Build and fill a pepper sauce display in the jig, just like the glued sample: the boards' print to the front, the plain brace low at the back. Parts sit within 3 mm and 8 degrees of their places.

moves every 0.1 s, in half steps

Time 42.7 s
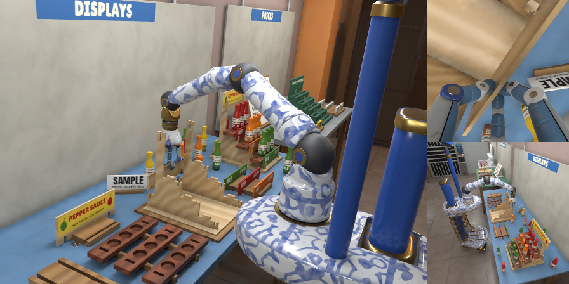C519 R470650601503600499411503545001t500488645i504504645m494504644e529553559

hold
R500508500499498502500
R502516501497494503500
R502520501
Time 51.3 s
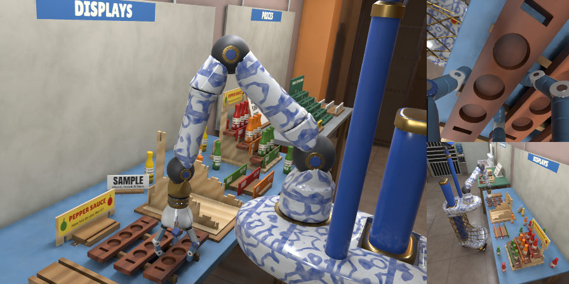C519 R488670496500600500411500545067t500452647i531521646m467522646e513531504

R513466528t500525494i488483494m514484494
R524460550t500523495m512484495
R533454568i490484495
R540450578t500522495i492485496m507486496
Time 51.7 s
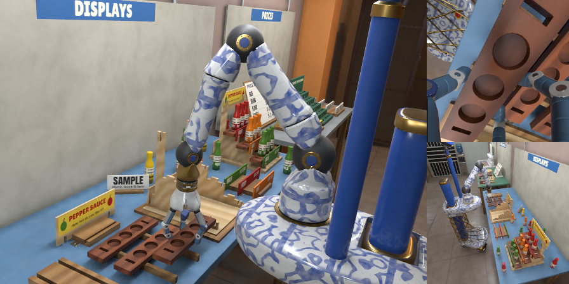C519 R493661507500600500411500545064t500452647i529520645m470520645e522524512

R543452584t500522496i493485497m506486497
R543452586i494486497m505487497
R546456586t500521496i495486497e577472544
R548460587e575476538
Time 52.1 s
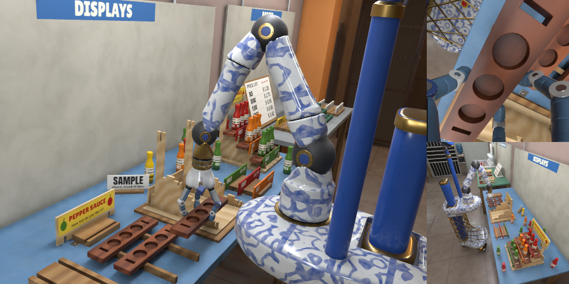C519 R503652525500600500410500545064t500452647i529520646m470520645e538517522

R548472593i495486497m504487498e565484534
R546488596502502501500e548494536
R542504598e532506544
R537518597501500498500i496485497e520518552
